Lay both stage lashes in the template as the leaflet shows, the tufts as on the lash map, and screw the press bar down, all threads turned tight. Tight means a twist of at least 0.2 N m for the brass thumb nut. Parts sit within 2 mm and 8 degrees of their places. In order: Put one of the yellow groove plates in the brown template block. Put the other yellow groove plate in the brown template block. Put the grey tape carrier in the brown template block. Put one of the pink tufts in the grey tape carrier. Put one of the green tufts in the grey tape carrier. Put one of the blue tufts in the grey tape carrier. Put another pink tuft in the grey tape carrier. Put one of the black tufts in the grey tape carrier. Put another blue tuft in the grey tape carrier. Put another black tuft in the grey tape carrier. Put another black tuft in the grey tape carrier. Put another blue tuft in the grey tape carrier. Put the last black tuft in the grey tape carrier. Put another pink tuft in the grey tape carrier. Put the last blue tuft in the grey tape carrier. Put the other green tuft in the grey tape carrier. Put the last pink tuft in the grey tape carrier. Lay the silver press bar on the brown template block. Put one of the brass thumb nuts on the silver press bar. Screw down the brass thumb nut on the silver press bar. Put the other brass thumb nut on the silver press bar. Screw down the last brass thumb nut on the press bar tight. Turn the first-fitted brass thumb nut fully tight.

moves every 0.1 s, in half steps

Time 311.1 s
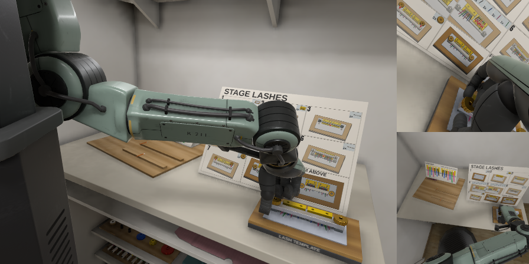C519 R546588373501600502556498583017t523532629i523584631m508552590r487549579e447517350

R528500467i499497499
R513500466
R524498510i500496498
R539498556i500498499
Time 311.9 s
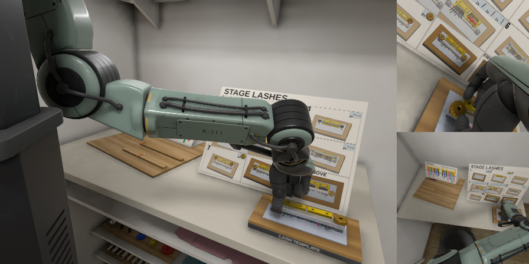C519 R549588375501600502556498583017t519531629i523581631m508552590r487549579e452516350

R469500538t505500500
R484502541t505502499
R479502494
R467502442t500501499
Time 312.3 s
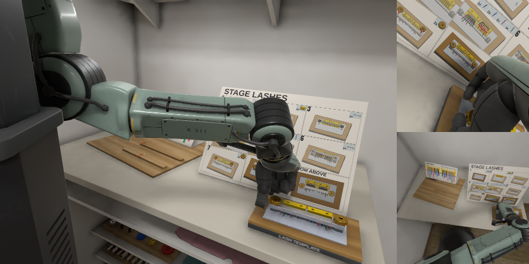C519 R543588377501600501556498583016t524532629i523581631m508552590r487549579e446518351

R487498451t499500500
R516498486t498500500
R532498494
R538500483
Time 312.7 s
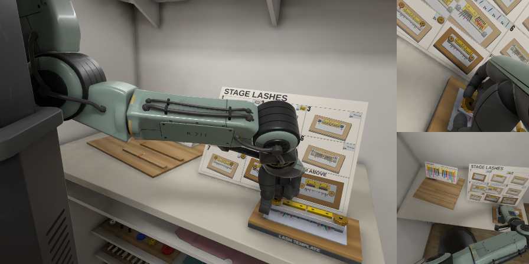C519 R545588373501600502556498583017t522532629i523583631m508552590r487549579e447517350

R529500465i499497499
R512500459
R500498473
Ri500497499
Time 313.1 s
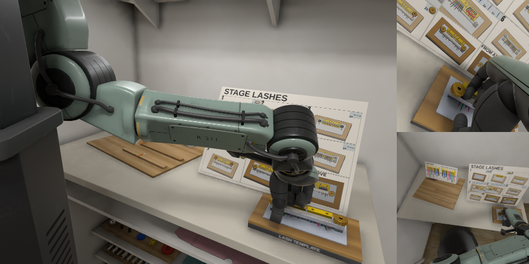C519 R548588367501600502557497582016t522532629i523581631m508552590r487549579e451516348

hold
hold
R526500538
R542498567
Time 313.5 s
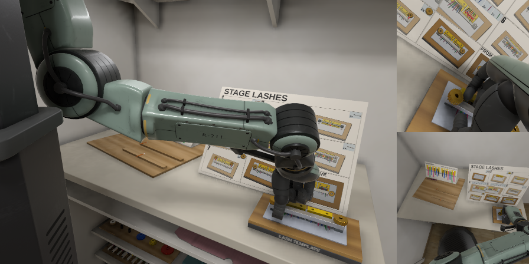C519 R552588372501600502557498582015t522532629i523579630m508552590r487549579e453516349

R517498545i499501500
R479500510i500502500
R461500507
R459500519t504500500
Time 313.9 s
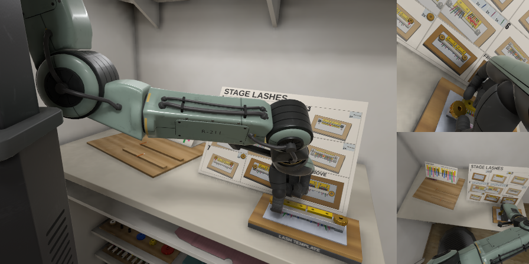C519 R549587376502600502556498583016t517531629i523581630m508552590r487549579e452516350

R470500536
R481502542t508501499
R478500495
R466502444
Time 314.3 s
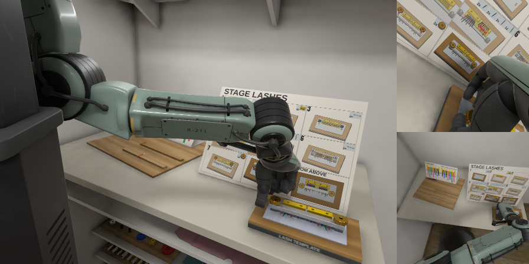C519 R543588377501600502556498583016t524531629i523581630m508552590r487549579e446518351

R486500452t499500500
R516498486t498500500
R535500493i500499500
R540500482i499500501
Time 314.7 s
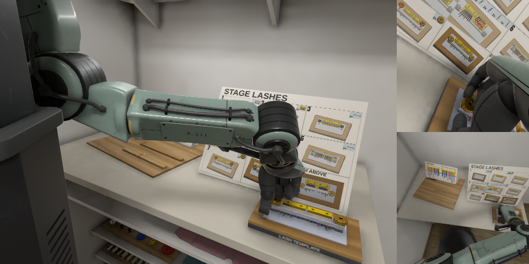C519 R546588373501600502556498583017t523531629i523583631m508552590r487549579e447517350

R528500467i499498500
R514500464i499497500
R527498509i500496499
R539498556
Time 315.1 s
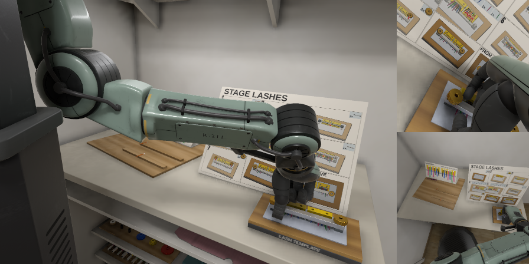C519 R552588372501600502556497582016t523531629i523580631m508552590r487549579e453516349

R515498546
R480502512i500501500
R463500506
R458500517t503501500
